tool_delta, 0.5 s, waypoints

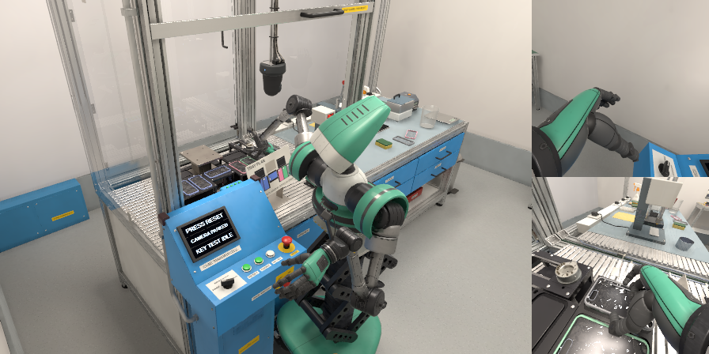R -11 1002 1946, -31 87 38, 75 -2 66, 39, tips 16 11 113, 14 85 113, 7 45 63, -10 42 57, -22 42 52. L 54 776 774, -86 50 10, 21 16 96, 96, tips 15 12 123, 21 -106 124, 4 -106 125, -13 -107 122, -28 -104 102. Base. Camera 1093, 1 51 86, 100 -1 0

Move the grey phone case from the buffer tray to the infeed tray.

R494498515500500499485t499516496i503482496m500500500r500501499l500500499 L500500500 B500500499
